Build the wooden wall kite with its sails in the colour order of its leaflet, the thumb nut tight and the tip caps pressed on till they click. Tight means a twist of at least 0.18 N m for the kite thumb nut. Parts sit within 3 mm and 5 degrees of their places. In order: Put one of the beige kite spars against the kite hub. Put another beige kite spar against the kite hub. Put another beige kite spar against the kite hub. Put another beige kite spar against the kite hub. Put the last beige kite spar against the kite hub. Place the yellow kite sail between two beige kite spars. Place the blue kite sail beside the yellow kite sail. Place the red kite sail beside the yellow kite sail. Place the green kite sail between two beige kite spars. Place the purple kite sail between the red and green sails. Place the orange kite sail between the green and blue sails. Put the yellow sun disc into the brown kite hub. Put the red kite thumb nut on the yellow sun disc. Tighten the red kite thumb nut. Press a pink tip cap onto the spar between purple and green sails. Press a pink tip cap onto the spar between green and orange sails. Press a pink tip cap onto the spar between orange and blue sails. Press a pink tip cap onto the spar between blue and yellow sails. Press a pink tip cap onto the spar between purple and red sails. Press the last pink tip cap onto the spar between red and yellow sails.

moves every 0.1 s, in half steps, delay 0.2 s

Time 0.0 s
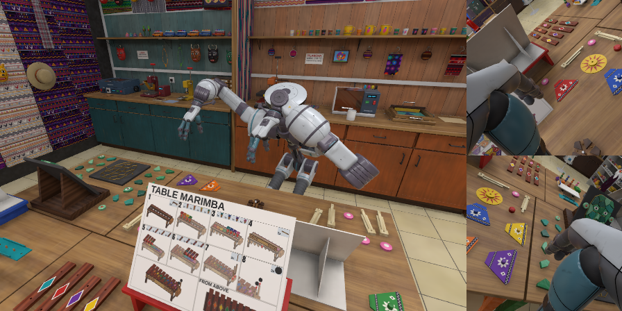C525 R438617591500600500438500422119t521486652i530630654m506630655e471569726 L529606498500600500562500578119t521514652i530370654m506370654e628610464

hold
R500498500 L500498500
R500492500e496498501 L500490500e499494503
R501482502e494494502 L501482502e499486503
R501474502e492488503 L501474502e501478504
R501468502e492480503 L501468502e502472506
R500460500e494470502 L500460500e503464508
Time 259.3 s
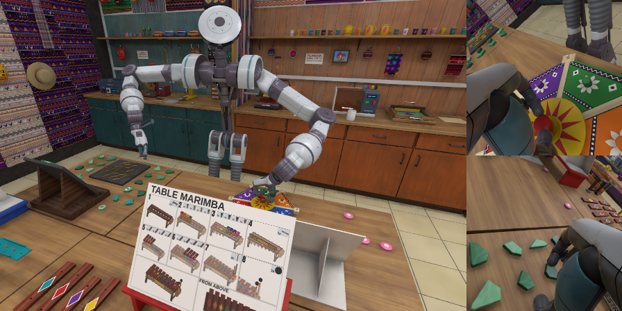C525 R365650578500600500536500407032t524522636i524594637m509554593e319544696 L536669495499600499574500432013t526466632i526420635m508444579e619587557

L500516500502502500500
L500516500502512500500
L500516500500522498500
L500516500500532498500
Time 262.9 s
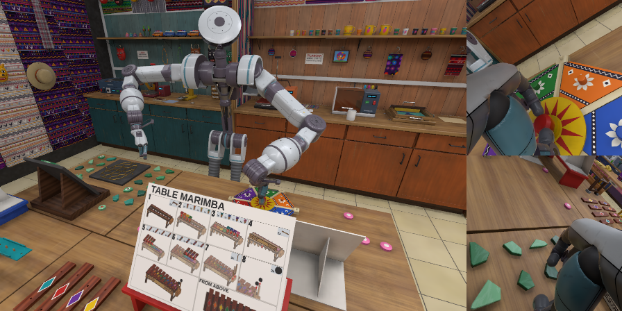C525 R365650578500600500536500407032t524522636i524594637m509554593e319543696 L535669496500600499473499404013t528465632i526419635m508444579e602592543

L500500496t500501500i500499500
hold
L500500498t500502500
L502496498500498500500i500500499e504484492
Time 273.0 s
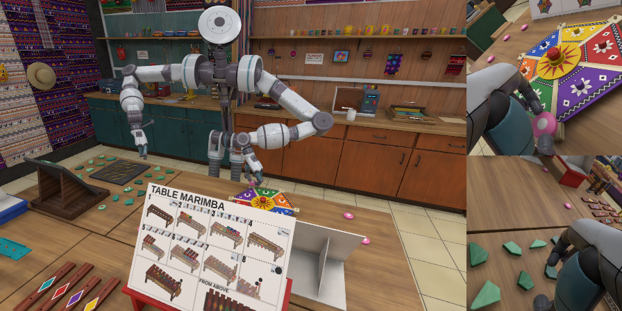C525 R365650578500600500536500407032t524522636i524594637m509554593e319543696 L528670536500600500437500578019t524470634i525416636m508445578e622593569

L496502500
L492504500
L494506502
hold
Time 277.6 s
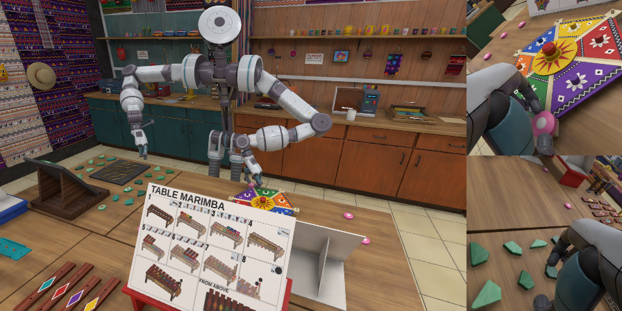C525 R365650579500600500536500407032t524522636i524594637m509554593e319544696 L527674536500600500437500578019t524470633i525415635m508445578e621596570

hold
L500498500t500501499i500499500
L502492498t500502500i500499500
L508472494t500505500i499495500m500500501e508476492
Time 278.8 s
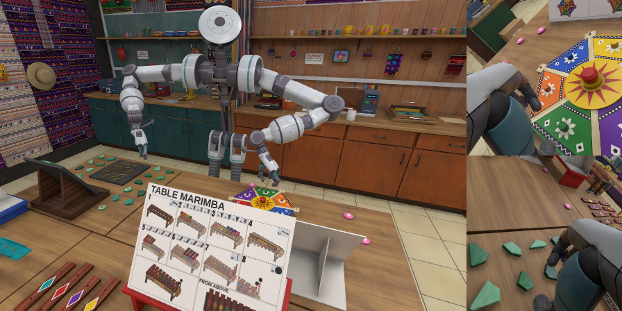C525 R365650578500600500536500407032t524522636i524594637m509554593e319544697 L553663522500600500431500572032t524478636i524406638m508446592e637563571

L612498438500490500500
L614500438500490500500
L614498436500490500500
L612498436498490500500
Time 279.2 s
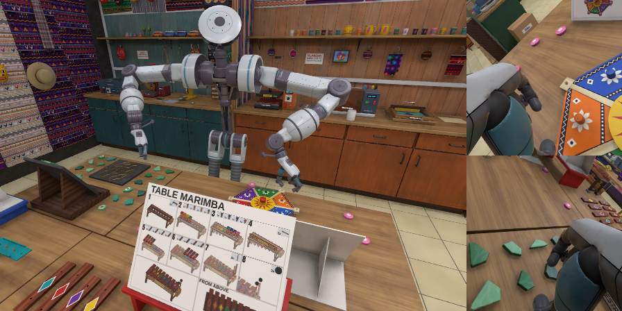C525 R365650578500600500536500407032t524522636i524594637m509554593e319544697 L576663508500600501426500567032t524478636i524406638m508446593e641545574

L612498436498490500500
L612498438498488500500
L612498438500488500500
L612500438500490498500
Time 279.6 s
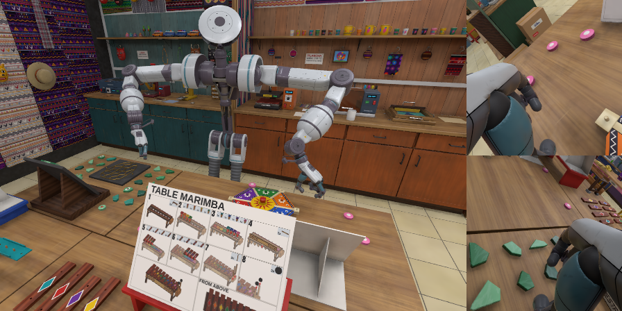C525 R365650578500600500536500407032t524522636i524594637m509554593e319544696 L600663495500600500421499561032t524478636i524406638m508446593e643536576

L610502438498490498500
L606506440498490500500
L596512446498492500500
L568522462498494498500
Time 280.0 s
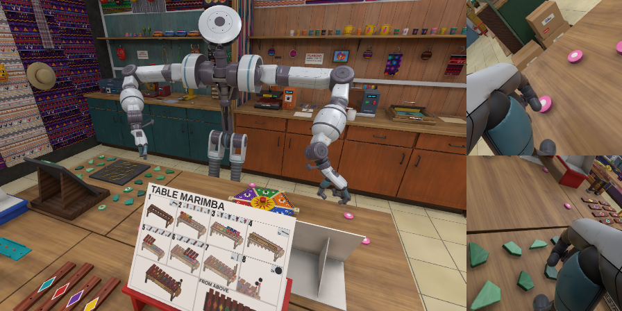C525 R365650578500600500536500407032t524522636i524594637m509554593e319544696 L623663481500600501416499554032t524478636i524406638m508446593e643536576

L536530480
L512522492
hold
L498502502
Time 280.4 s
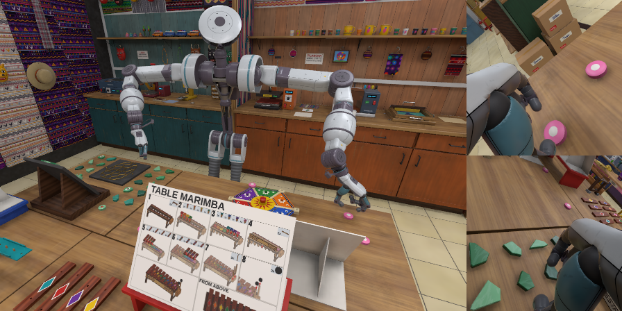C525 R365650578500600500536500407032t524522636i524594637m509554593e319544696 L636668474500600500414499552032t524478636i524406638m508446593e642542574

hold
hold
hold
L500516502
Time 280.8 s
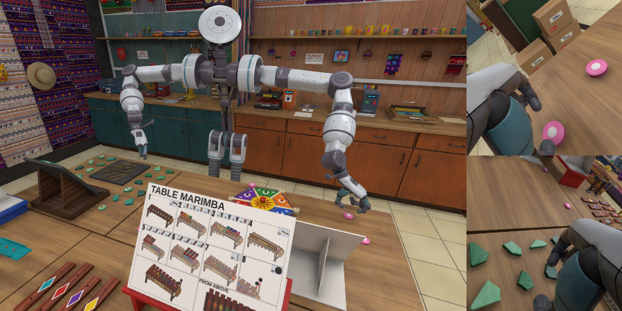C525 R365650578500600500536500407032t524522636i524594637m509554593e319544696 L636668474500600500414500552032t524478636i524406638m508446593e642542574

L500530506
L500542506
L500542500
L500536500
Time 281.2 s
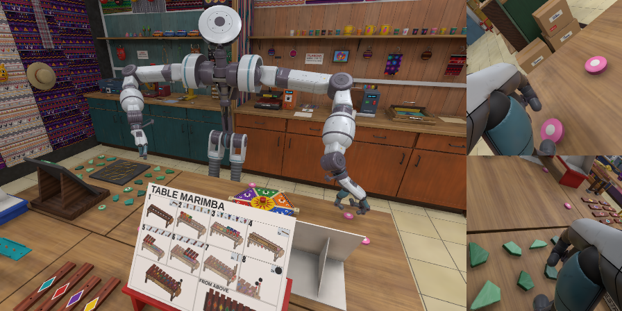C525 R365650578500600500536500407032t524522636i524594637m509554593e319544696 L636672475500600500414500552032t524478636i524406638m508446593e641545574

L500522500
hold
hold
hold
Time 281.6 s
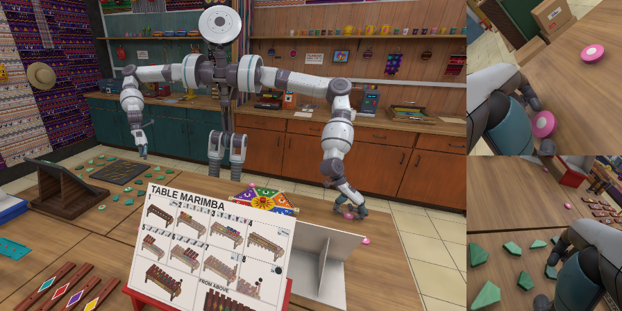C525 R365650578500600500536500407032t524522636i524594637m509554593e319544696 L636678475500600500414500551032t524478636i524406638m508446593e641550573

hold
Lt500498497i501502497
L500502500t500495497i501505497
Lt500495498i501505498
Li501504499
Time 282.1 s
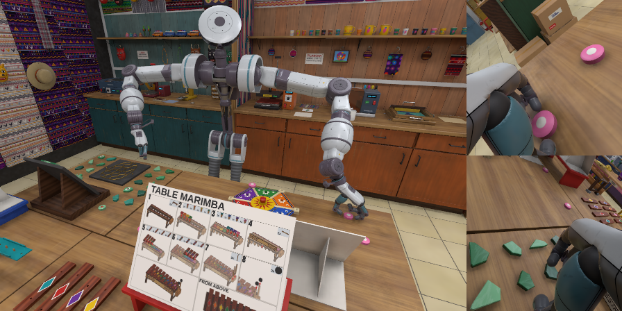C525 R365650578500600500536500407032t524522636i524594637m509554593e319544696 L636678475500600500414500552030t524477635i524407636m508446593e641550573

Lt500498500i501505500
Li500505500
Lt500496500i500505500
Lt500498499i500502499
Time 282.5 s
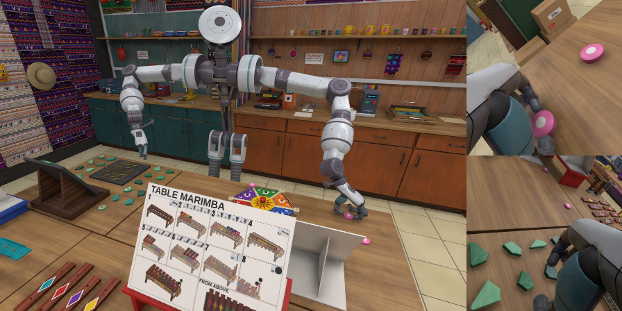C525 R365650578500600500536500407032t524522636i524594637m509554593e319544696 L636678475500600500414500552023t524473633i525413635m508446593e641550573

Lt501492497i501507497m500500497
Lt501486495i502513494m500501496
Lt502484495i503515494
Lt502483495i503516494m500500496
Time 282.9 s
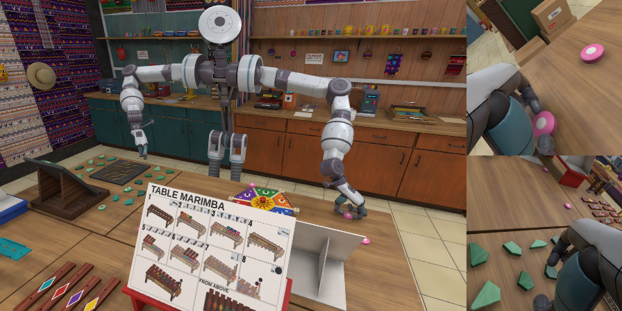C525 R365650578500600500536500407032t524522636i524594637m509554593e319544696 L636678475500600500414500552019t524471633i525415634m508446590e641550573

Lm500500496
L500496500m500500496
L500474500m500500496
L494448504
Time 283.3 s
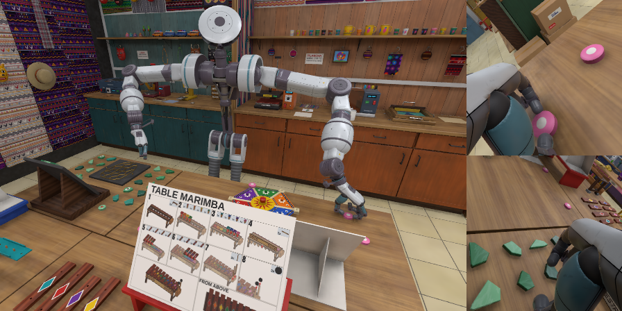C525 R365650578500600500536500407032t524522636i524594637m509554593e319544696 L636678475500600500414500552019t524470634i526415635m508446586e641549573

L470430522m500500496
L442430542
L418450558m500499497
L406476568
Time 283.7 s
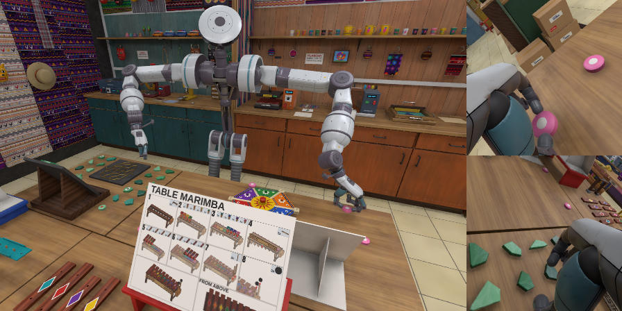C525 R365650578500600500536500407032t524522636i524594637m509554593e319544696 L630665479500600499414501552018t524470634i526415635m508446581e642537575

L400494572
L400500572m500499499
L398502572
L398504572
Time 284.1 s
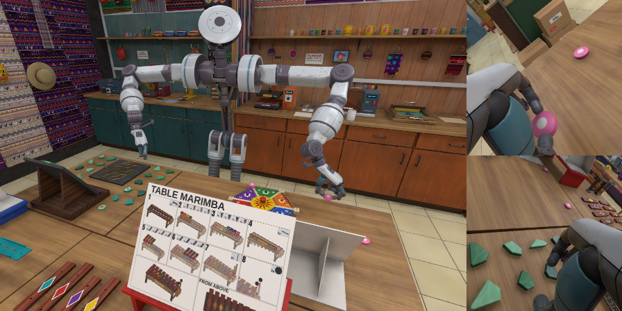C525 R365650578500600500536500407032t524522636i524594637m509554593e319544696 L610662494501600499414501552019t524470634i526415635m508445579e643533576

L396504572
L398504572502498502500
L398504572
L400508572
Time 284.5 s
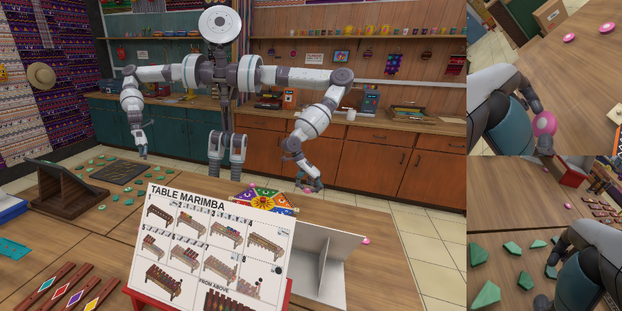C525 R365650578500600500536500407032t524522636i524594637m509554593e319544696 L589662509500600499414501551019t524470634i526415635m508444579e642540575

L404518568
L416530558e480588486
L444538538
L474540516
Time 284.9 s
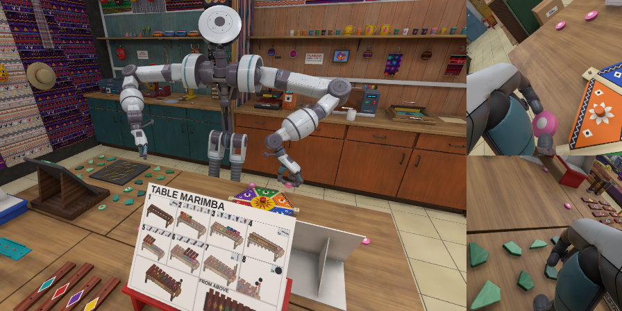C525 R365650578500600500536500407032t524522636i524594637m509554593e319544696 L570665523500600500414500551019t524470634i526415635m508444579e640555573

L494528504
hold
hold
hold
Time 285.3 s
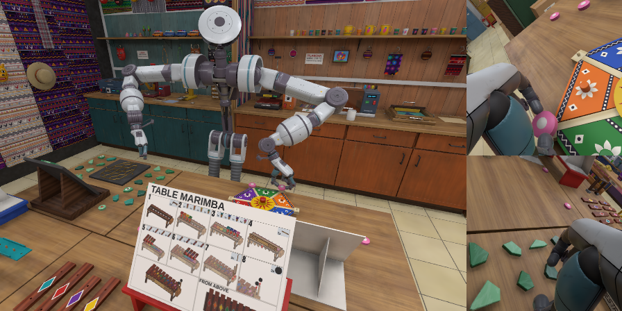C525 R365650578500600500536500407032t524522636i524594637m509554593e319543696 L567671525500600500414500551019t524470634i526415635m508444579e638562573

L500502502
L500504502
L502506500
L500504500
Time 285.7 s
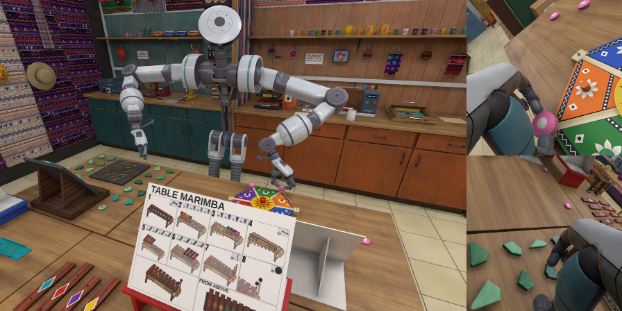C525 R365650578500600500536500407032t524522636i524594637m509554593e319543696 L567671525500600500414500551019t524470634i526415635m508444579e638562573

L500506500
L500508500
hold
hold
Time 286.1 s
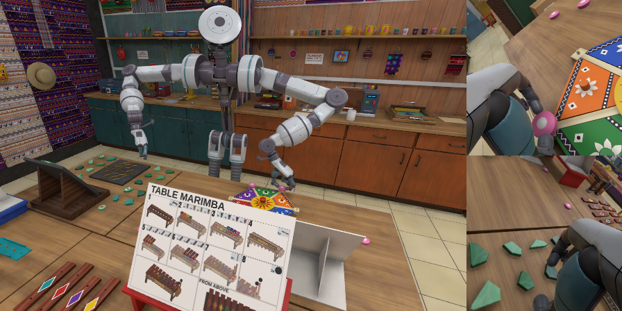C525 R365650578500600500536500407032t524522636i524594637m509554593e319543696 L567672525500600500414500551019t524470634i526415635m508444579e638563573

hold
L498506500
L498514502
L500516502
L500516500
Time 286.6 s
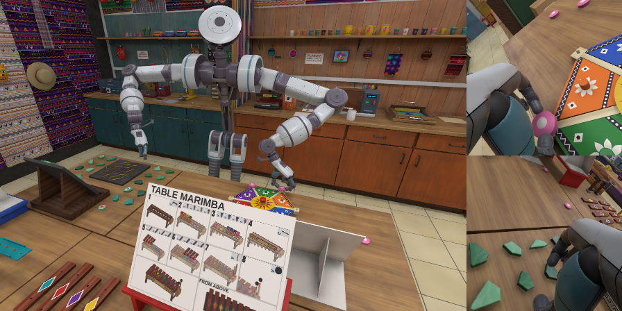C525 R365650578500600500536500407032t524522636i524594637m509554593e319543696 L567673525500600500414500551019t524470634i526415635m508444579e637564573

L500518500
L500520500
L500520500
hold
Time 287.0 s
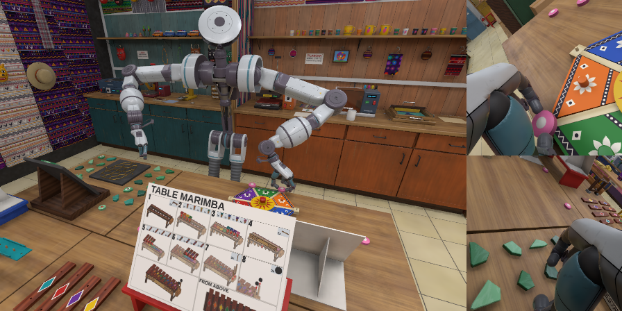C525 R365650579500600500536500407032t524522636i524594637m509554593e319544696 L567674526500600500414500551019t524470633i526415635m508444579e637565573

hold
L502506500t501492498i501509498
L502496500t500500501i500501500
L500496500t500501500i500499500
L500498500
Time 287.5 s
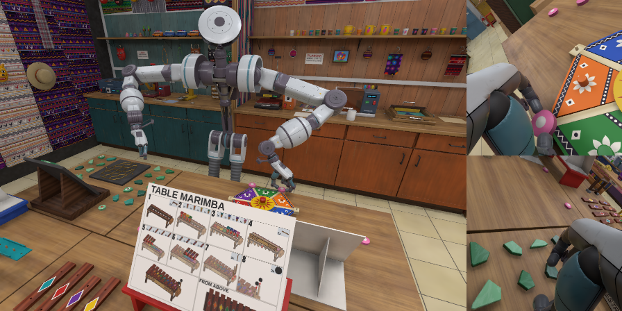C525 R365650578500600500536500407032t524522636i524594637m509554593e319544696 L567674526500600500414500551020t524470633i526414635m508444579e637565573

L500498500t500501499
L502492498t500502500i500499500
L506470492t500506501i499495500m500500501
L514448482t499507503i498492503m500501506
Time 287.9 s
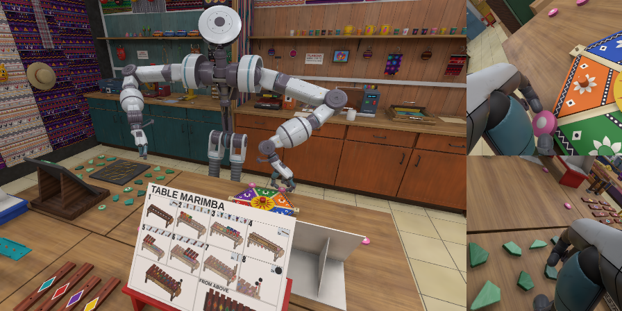C525 R365650578500600500536500407032t524522636i524594637m509554593e319543696 L567674526500600500414500551022t524471633i526413635m508444579e638564573

L536446452t499505503i498494503m500502509
L560460420m500502509
L576478402m500500507
L580490398t500500501m500499505
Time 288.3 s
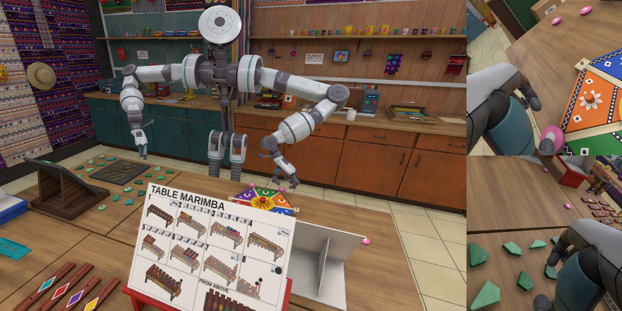C525 R365650578500600500536500407032t524522636i524594637m509554593e319543696 L572665519500600500414500551031t523478636i524406638m508446586e640553573

L580496398
L580498398
L580498398m500500501
L580498398
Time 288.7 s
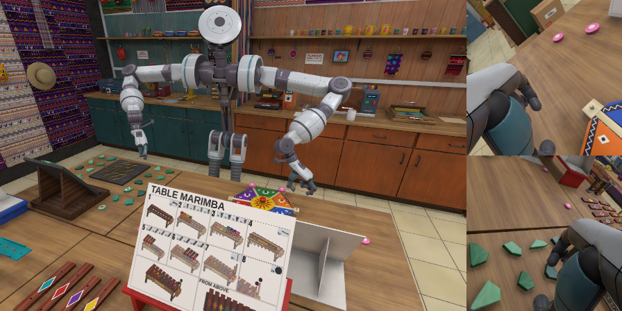C525 R365650578500600500536500407032t524522636i524594637m509554593e319543696 L588663497500600501414499551032t523478637i524405638m508446592e641547573

L580500398
L580502398
L580502398
L578502400e482538478
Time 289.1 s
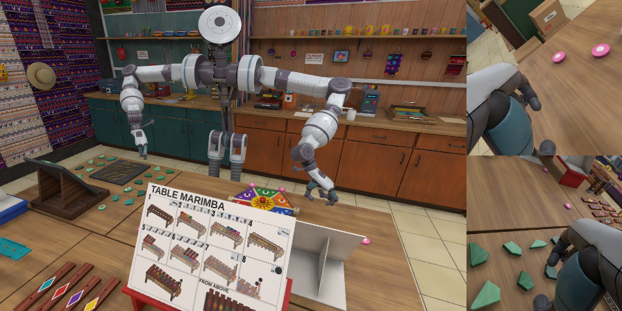C525 R365650578500600500536500407032t524522636i524594637m509554593e319543696 L605662475499600501414499551032t523478637i524405638m508446593e639551571

L578502400498500498500
L578502398
L576512404
L568518414
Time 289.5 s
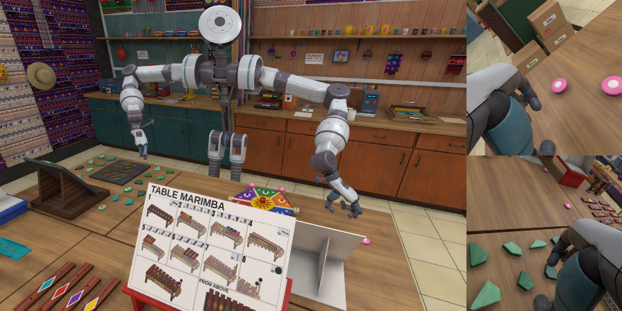C525 R365650578500600500536500407032t524522636i524594637m509554593e319544697 L622662454499600501414499551032t523478637i524405638m508446593e635561566

L546526440
L524532468
L508524488
hold
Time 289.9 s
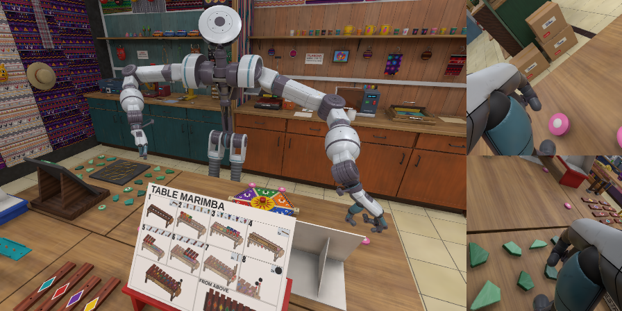C525 R365650578500600500536500407032t524522636i524594637m509554593e319544696 L634666438499600501414498551032t523478637i524405638m508446593e627571559

hold
hold
L500502500
hold
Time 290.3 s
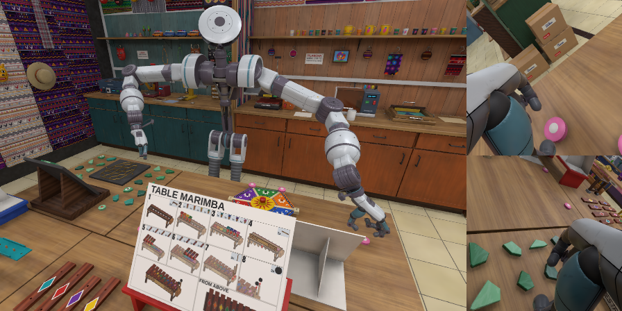C525 R365650578500600500536500407032t524522636i524594637m509554593e319544697 L635668437500600500414500551032t523478637i524405638m508446593e627572559

L502508498
L502520494
L502534492
L500542496
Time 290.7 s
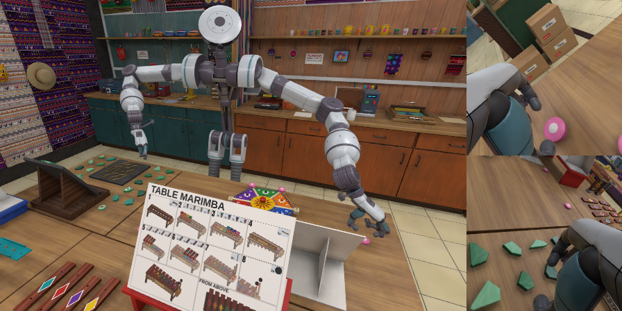C525 R365650578500600500536500407032t524522636i524594637m509554593e319544696 L635669437500600500414500551032t523478637i524405638m508446593e626573558

L500538500
L500528500
L500516500
hold
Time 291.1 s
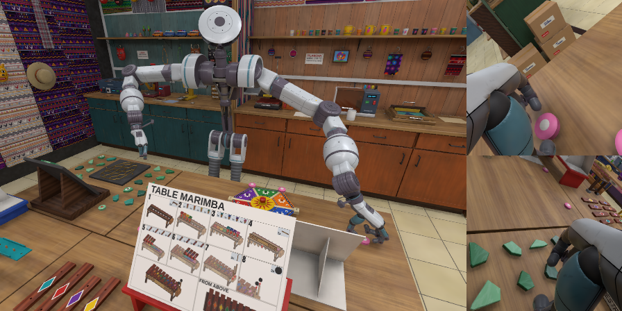C525 R365650578500600500536500407032t524522636i524594637m509554593e319544696 L635677436500600500414500551032t523478637i524405638m508446593e623578557

Li500500501
hold
hold
Lt501497497i501504497
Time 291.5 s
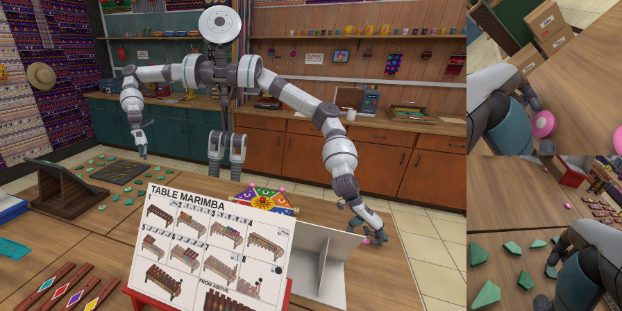C525 R365650578500600500536500407032t524522636i524594637m509554593e319544697 L635678436500600500414500551032t523478637i524406638m508446593e623578557

L500502500t501495497i501505497
hold
Lt500497499i500503500
Li501505500
Li501505500
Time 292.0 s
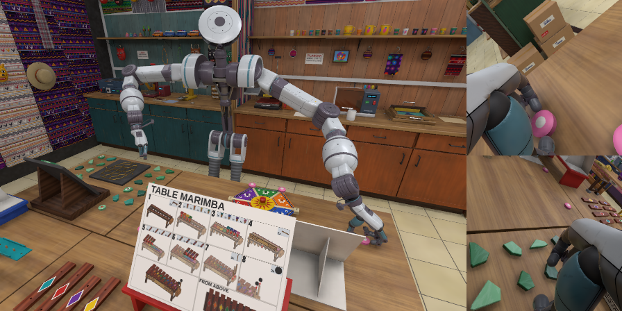C525 R365650578500600500536500407032t524522636i524594637m509554593e319544696 L635678436500600500414500551025t524474634i525410635m508446593e623578557

Lt500497500i501505500
Lt500497499i500502499
Lt501491497i501508496m500500497
Lt501485495i502513494m500501496
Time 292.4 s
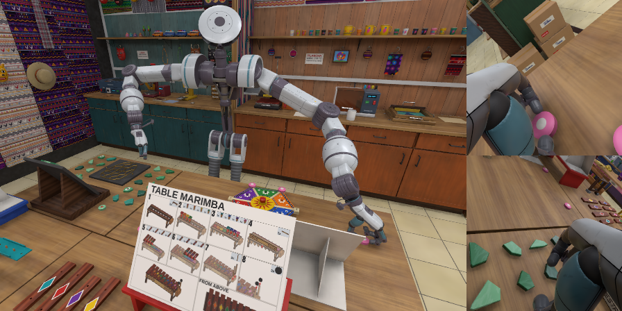C525 R365650578500600500536500407032t524522636i524594637m509554593e319544696 L635678436500600500414500551021t524473634i526415636m508446593e623578557

Lt502484495i503515494
Lt502483495i503516494m500500496
Lm500500496
L500496500m500500496
